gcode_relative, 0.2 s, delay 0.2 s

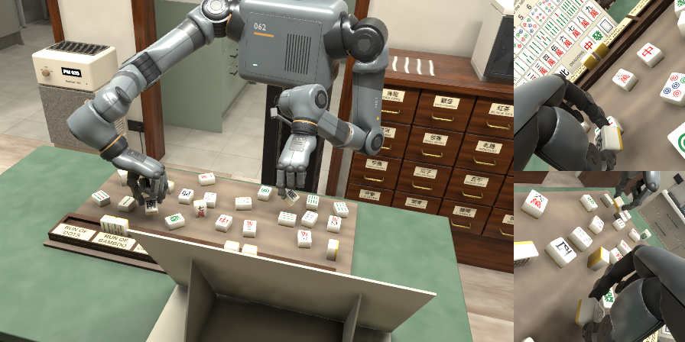R 612 -135 61, 10 10 -99, -37 93 6, 12, tips 16 25 123, 25 64 125, 6 45 64, -13 42 56. L 456 152 76, 4 9 -100, -100 -3 -4, 12, tips 16 -27 123, 25 -66 124, 6 -45 63, -14 -43 56. Base. Camera 1302 377 675, -79 -29 -53, -37 93 5

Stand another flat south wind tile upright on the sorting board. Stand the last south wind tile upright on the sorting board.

T1 G91 G1 X-5.0 Y-0.5 Z-0.3 A-2.3 B4.5 C-5.9 S0.0
T2 G91 G1 X13.3 Y1.0 Z0.1 A-6.2 B2.0 C-4.6 S0.0
